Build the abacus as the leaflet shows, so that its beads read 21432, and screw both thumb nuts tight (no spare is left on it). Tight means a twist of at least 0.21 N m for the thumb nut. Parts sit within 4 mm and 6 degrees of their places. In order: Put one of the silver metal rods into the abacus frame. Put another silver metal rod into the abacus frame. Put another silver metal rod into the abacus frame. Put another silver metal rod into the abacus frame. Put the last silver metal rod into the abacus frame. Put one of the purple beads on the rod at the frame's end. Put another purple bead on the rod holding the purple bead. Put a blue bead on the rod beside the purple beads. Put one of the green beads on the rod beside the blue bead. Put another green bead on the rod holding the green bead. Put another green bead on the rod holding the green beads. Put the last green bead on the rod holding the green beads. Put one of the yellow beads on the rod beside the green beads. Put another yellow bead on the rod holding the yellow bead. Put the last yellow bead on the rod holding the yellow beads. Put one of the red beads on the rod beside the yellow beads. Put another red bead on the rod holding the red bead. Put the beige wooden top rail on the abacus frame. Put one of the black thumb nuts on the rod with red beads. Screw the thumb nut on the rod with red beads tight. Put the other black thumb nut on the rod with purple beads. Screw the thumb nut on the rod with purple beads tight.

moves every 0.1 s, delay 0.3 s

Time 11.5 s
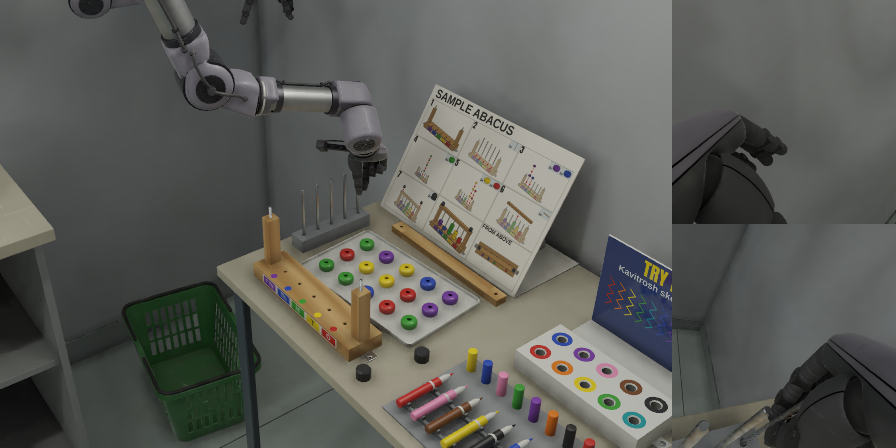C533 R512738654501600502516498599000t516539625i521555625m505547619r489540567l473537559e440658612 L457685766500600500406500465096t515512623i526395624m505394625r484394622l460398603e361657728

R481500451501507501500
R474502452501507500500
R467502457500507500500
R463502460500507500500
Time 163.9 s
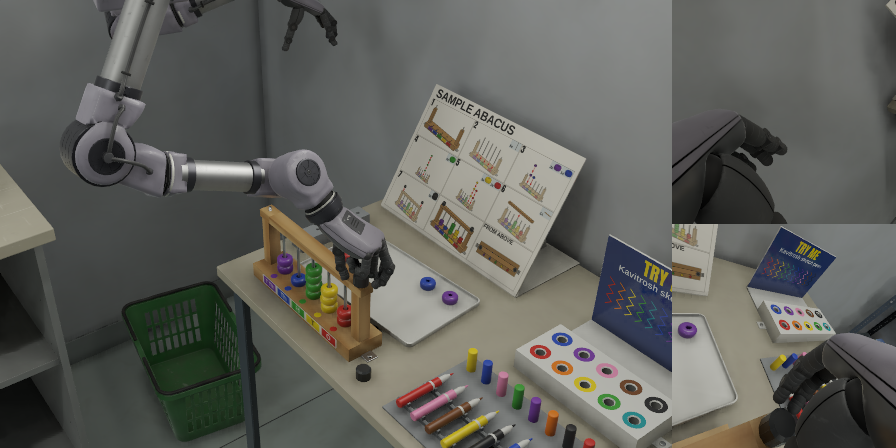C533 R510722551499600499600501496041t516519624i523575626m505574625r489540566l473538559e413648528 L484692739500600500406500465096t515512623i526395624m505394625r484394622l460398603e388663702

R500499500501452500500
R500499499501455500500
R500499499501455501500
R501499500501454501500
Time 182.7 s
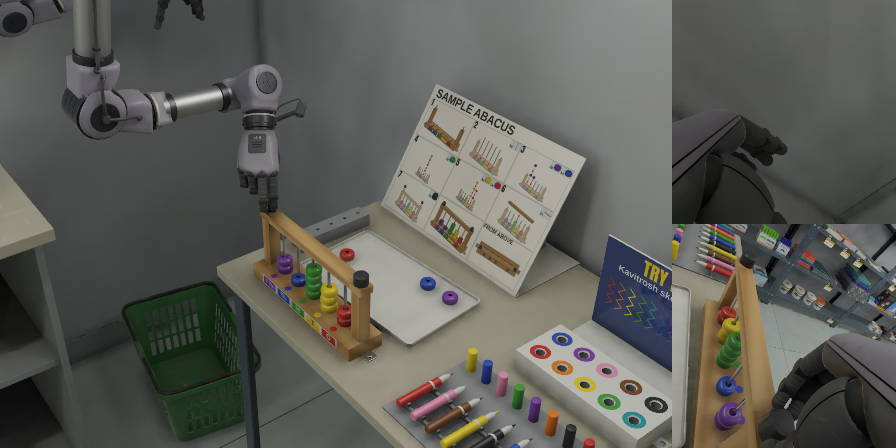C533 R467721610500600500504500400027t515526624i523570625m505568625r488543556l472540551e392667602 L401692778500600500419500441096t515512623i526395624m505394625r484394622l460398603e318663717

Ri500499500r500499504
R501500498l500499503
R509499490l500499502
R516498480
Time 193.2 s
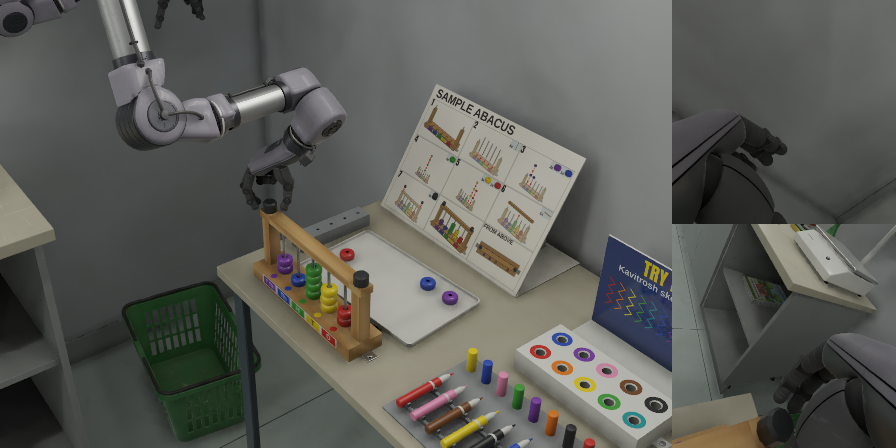C533 R467722610500600502401500517041t515519624i523575625m505575625r489540565l473538559e424656570 L401692779500600500419500441096t515512623i526395624m505394625r484394622l460398603e319663717

Rt500504500i500497500m500495500
Rt500508500i499493500m500492500
Rt500510500i499491500m500490500
Rt500510500i499490500m500494500
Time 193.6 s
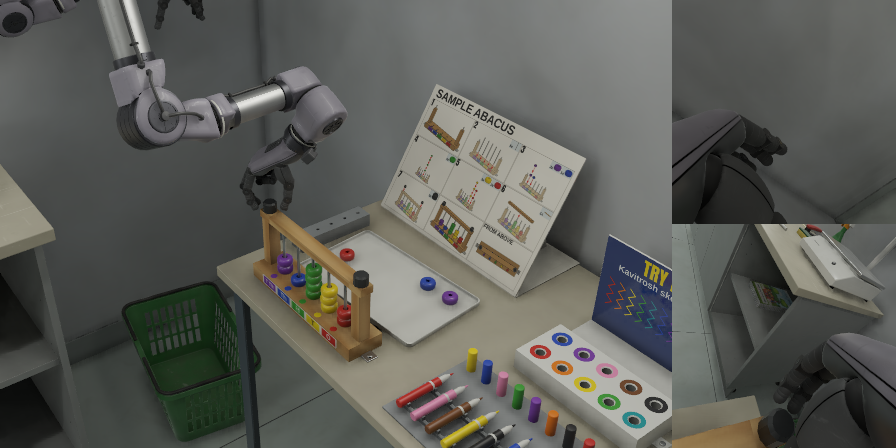C533 R467722610500600500401500516040t515520624i523575625m505574625r489540565l473538559e424658572 L401692778500600500419500441096t515512623i526395624m505394625r484394622l460398603e318663717

Rt500499500i500496500m500494500
Rt500502499i500499500m500498499
Rt502519494i499492498m500491496r500501499l500500499
Rt504534487i499486495m500485493r500500497l500500497
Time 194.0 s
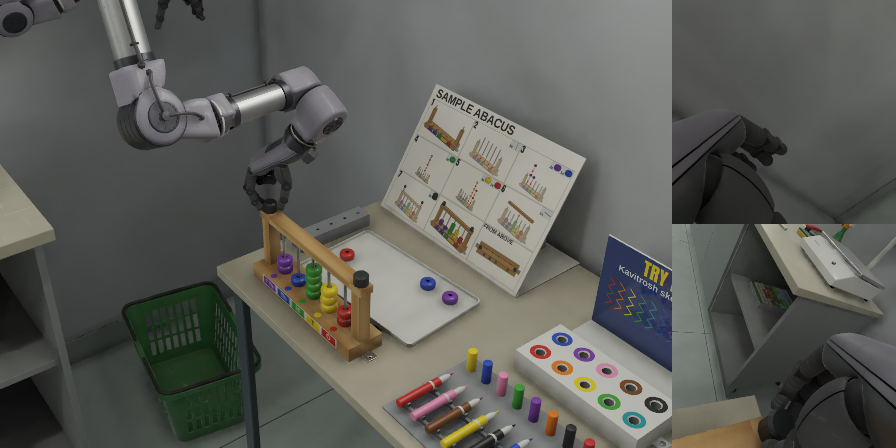C533 R467722610500600500401500516024t515526625i522565625m505564626r489540565l473538559e424658572 L401692778500600500419500441096t515512623i526395624m505394625r484394622l460398603e318663717

Rt503531488m500486494r500500497
Ri499486495m500486494r500500497l500500497
R499499500500502500500i499486495r500500497l500500498
R499499500500505500500r500500497l500500498
R500500500500512500500t504531488i499485495r500500497l500500498
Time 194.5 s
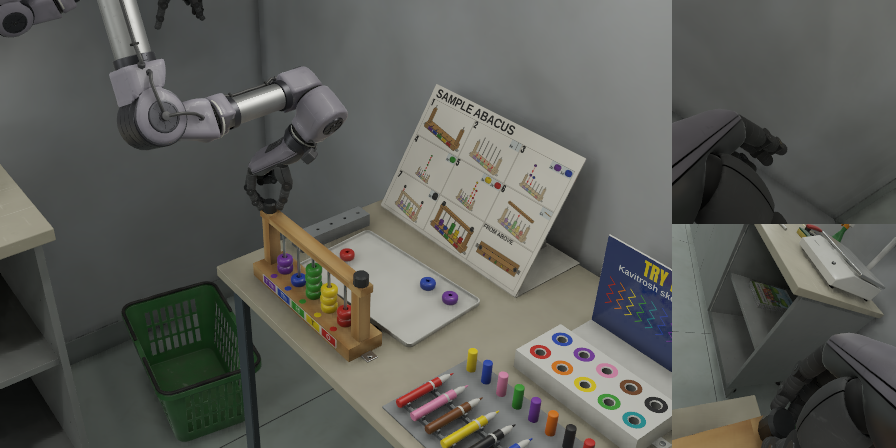C533 R467722610500600500401500516020t515529624i522564625m505563625r489540562l473538556e424658572 L401692778500600500419500441096t515512623i526395624m505394625r484394622l460398603e318663717

R500500500500519500500
R500500500501532500500m500485493r500501498l500501498
R500500500501546500500t505532487i499485495m500484493r500501498l500501498
R500500500501554500500m500485493
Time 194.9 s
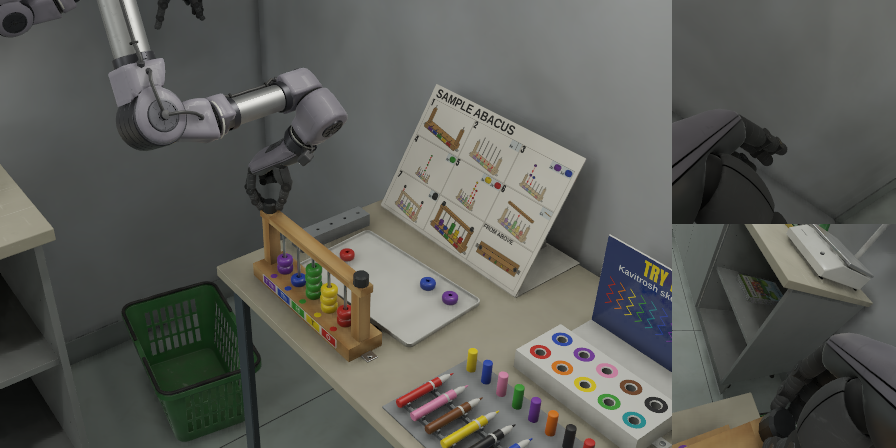C533 R467722610500600499404500528019t514529624i522564625m505563625r489540559l473538554e424656570 L401692778500600500419500441096t515512623i526395624m505394625r484394622l460398603e318663717

R500500500500558500500t505531487r500501499l500501499
R500500500500559500500t505530488i499486495
R500500500501557499500r500502499l500501499
R500500500501556499500
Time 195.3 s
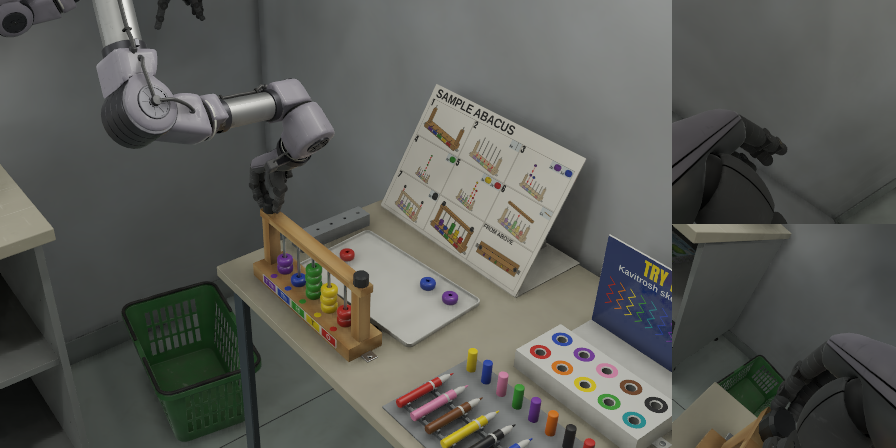C533 R467722610500600499451501587019t514530624i522564625m505563625r488541557l473539552e423640548 L401692778500600500419500441096t515512623i526395624m505394625r484394622l460398603e318663717

R500500500500554499500
R500500500500553499500
R500500500500552499500
R500500500500552499500
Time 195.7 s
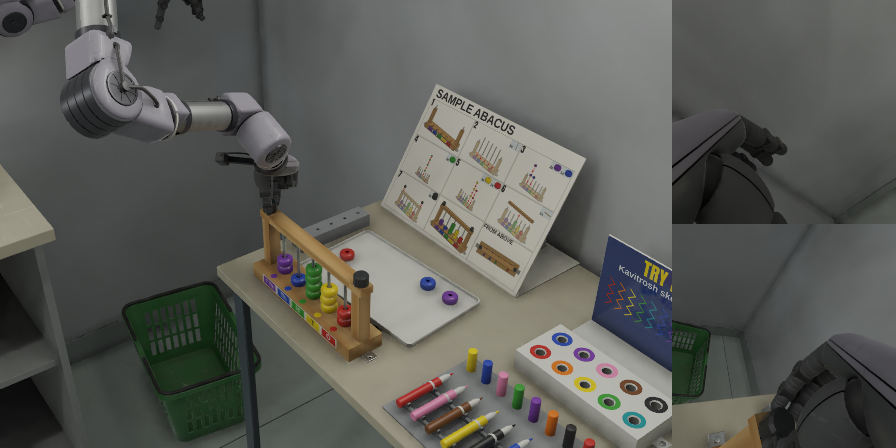C533 R467722610499600500519500598019t515530624i522564625m505563625r488543556l472540551e415633540 L401692778500600500419500441096t515512623i526395624m505394625r484394622l460398603e318663717

R500500500499556499500
R500500500498557499500
R501500500498558499500
R501500499498559499500
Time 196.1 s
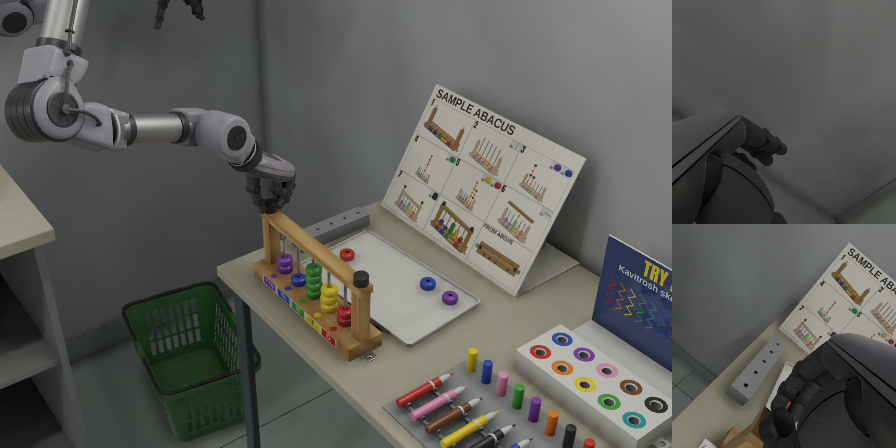C533 R467722610499600501581500558019t513530624i522564625m505564625r488543556l472540551e390642549 L401692778500600500419500441096t515512623i526395624m505394625r484394622l460398603e318663717

R501499498499559499500t511529489l500501500
R500499498499550500500
R499499499499529500500t515528489
R500499501499510500500t515527490m500489496
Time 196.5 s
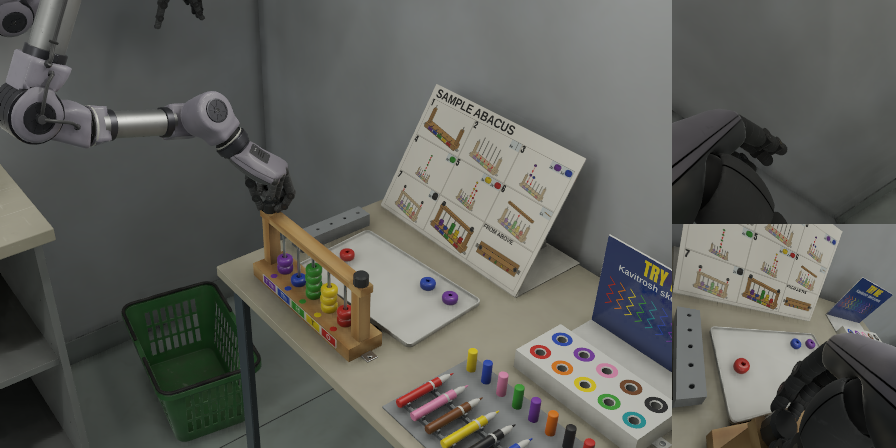C533 R467722610500600501598501480019t508530623i522563624m505564625r488543556l472540551e374654573 L401692779500600500419500441096t515512623i526395624m505394625r484394622l460398603e318663717

Rt515526490i499486496m500490496
Rt512524491m500496499
R503499504501508500500t512522492m500498499
R503499504501530500500t512521492i499486495
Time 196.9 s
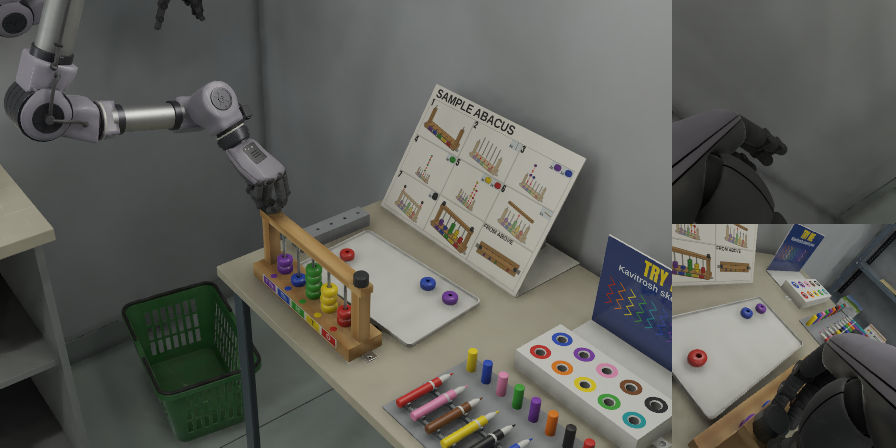C533 R466722609500600500585500447014t511532623i522565625m505557623r488543556l472541551e374659585 L401692778500600500419500441096t515512623i526395624m505394625r484394622l460398603e319663717

R503499505501540500500t512519493m500499499
R505499506500526499500t512517494i499488496m500497498
Rt506516495i499490497m500498499
R506498505t507517494i499489497m500498499
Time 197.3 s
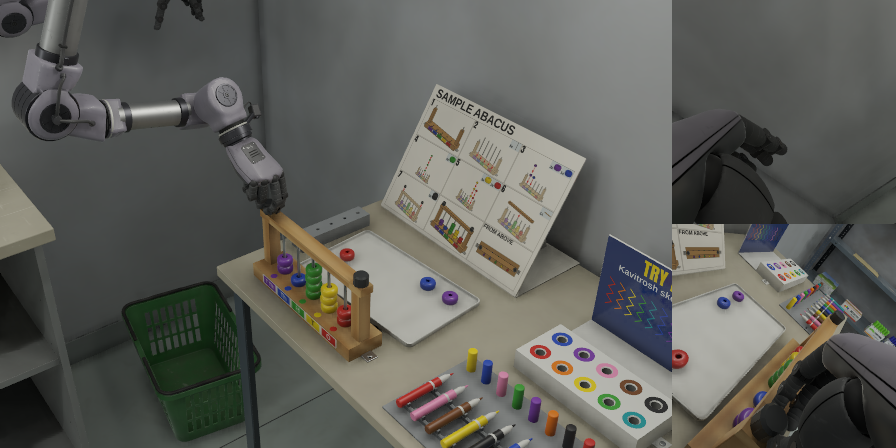C533 R466722608499600500568500426012t511533623i522565625m505556622r488543556l472541551e376661590 L401692778500600500419500441096t515512623i526395624m505394625r484394622l460398603e318663717

hold
Rt506510497i499493498
Rt502501500i500498500m500499500
Rt501499500i500500499m500501500
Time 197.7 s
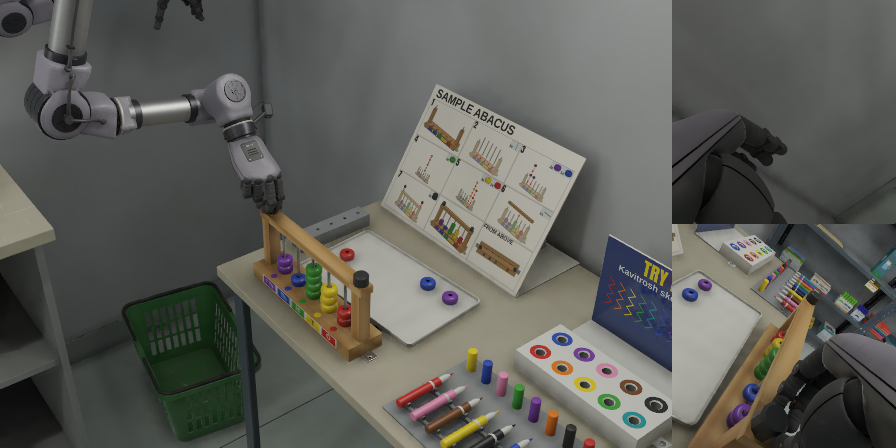C533 R466723609500600499556499417009t508535622i522565625m505554621r488543556l472541551e379663595 L401692778500600500419500441096t515512623i526395624m505394625r484394622l460398603e318663717

Rt502499500i500501500
Rt502499500m500501500
Rt502499500i500501500m500502500
Rt502496500i500503500m500505500
Rt505489501i501508500m500514502r500498504l500498503
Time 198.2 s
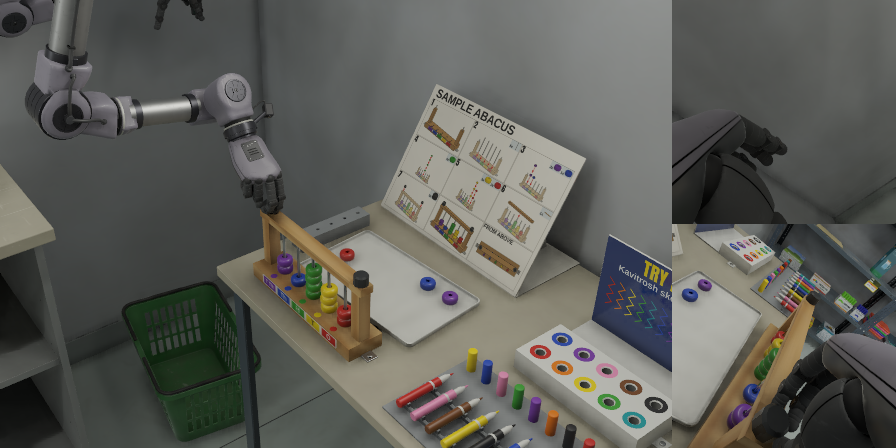C533 R466722609500600499556499417013t507533622i522567625m505555622r488543556l472541551e379663595 L401692778500600500419500441096t515512623i526395624m505394625r484394622l460398603e318663717

Rt507484501i501511500m500521502r500499505l500499504
R503499502501500500500t505485501i501512500m500524502r500499505l500499504
Rt502488501i501511500m500515501r500499505l500499505
Rt500492501i501509500m500508501r500499505
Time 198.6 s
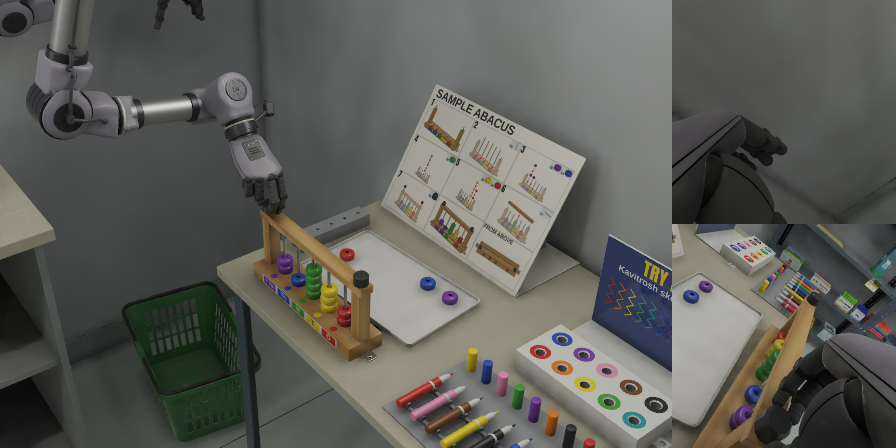C533 R467722610500600500556499417035t512522623i523575625m505570624r488542559l473539553e380663595 L401692778500600500419500441096t515512623i526395624m505394625r484394622l460398603e318663717

Ri500505500m500502501r500499504l500499503
Rt501498500i500501500
Ri500498500
Rl500500501
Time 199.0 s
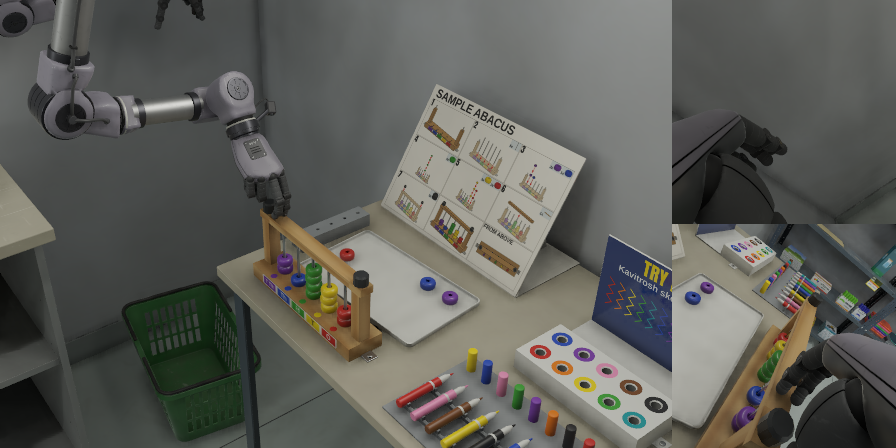C533 R467722610500600500556500417060t514510624i524586625m505585625r489541564l473538558e380663595 L401692778500600500419500441096t515512623i526395624m505394625r484394622l460398603e318663717

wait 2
R500494500
R500481500
R500466500
R501453500
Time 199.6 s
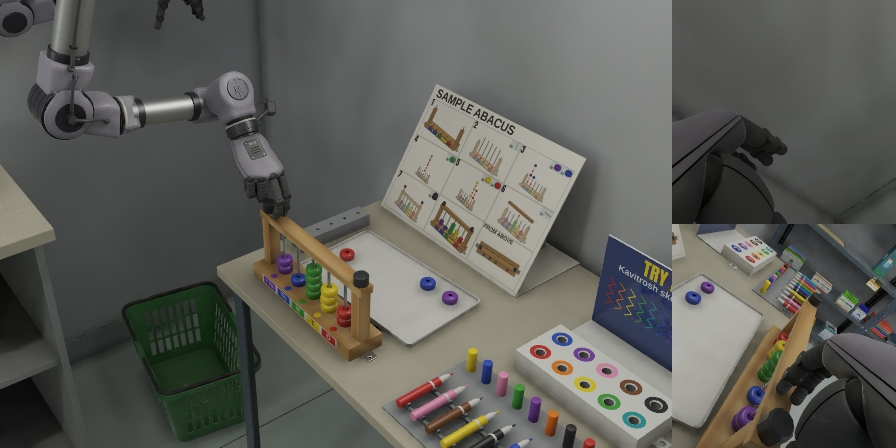C533 R467722610500600500556500417061t515509624i524585625m505585625r489540566l473538560e380663595 L401692778500600500419500441096t515512623i526395624m505394625r484394622l460398603e318663717

R500450500
R500457500
R500470500
R501485500
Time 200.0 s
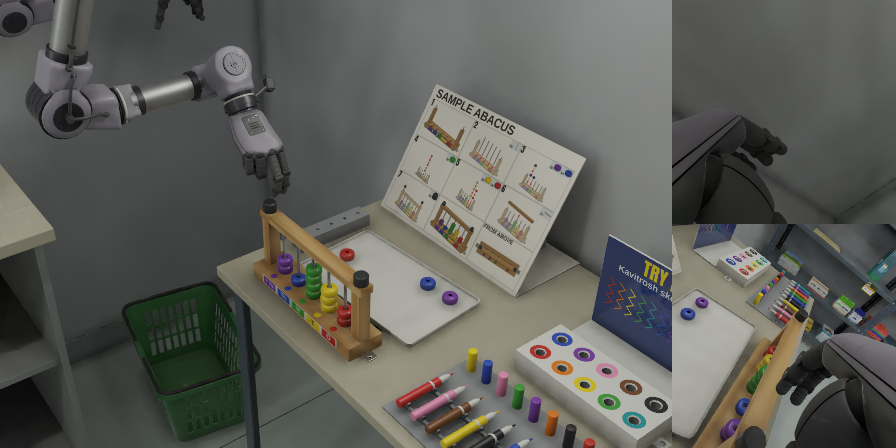C533 R467706610500600500556500417061t515509624i524585625m505585625r489540566l473538560e379663596 L401692778500600500419500441096t515512623i526395624m505394625r484394622l460398603e318663717

R500496500
hold
hold
hold
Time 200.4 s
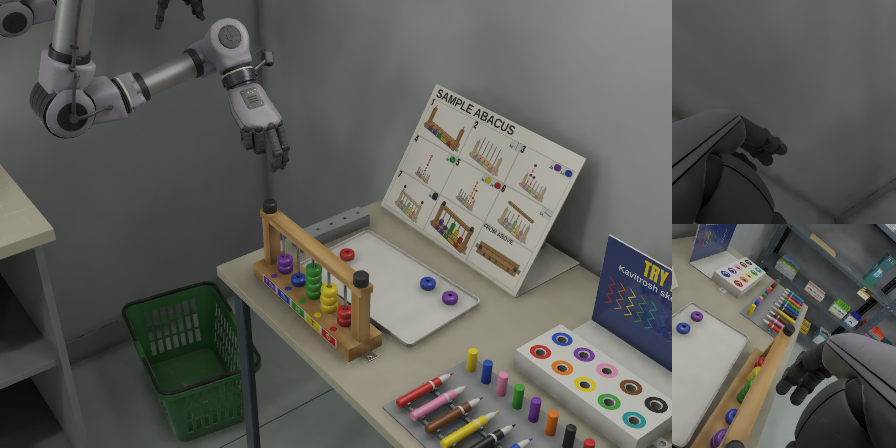C533 R467696610500600500556500417061t515509624i524585625m505585625r489540566l473538560e380663597 L401692778500600500419500441096t515512623i526395624m505394625r484394622l460398603e318663717

hold
hold
hold
hold
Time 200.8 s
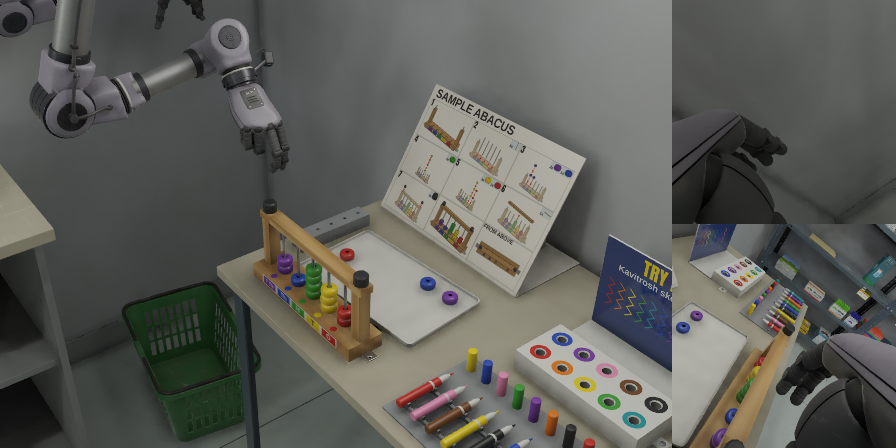C533 R467696610500600500556500417061t515509624i524585625m505585625r489540566l473538560e380663597 L401692778500600500419500441096t515512623i526395624m505394625r484394622l460398603e318663717

hold
hold
hold
hold
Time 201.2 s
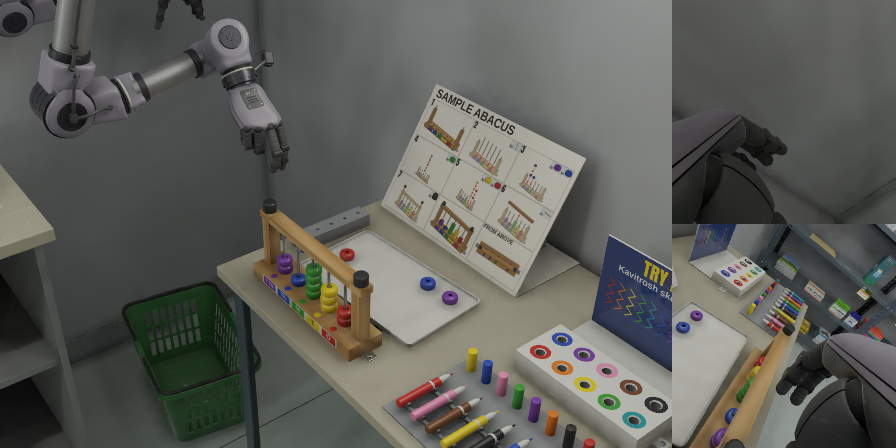C533 R467696610500600500556500417061t515509624i524585625m505585625r489540566l473538560e380663597 L401692778500600500419500441096t515512623i526395624m505394625r484394622l460398603e318663717

done
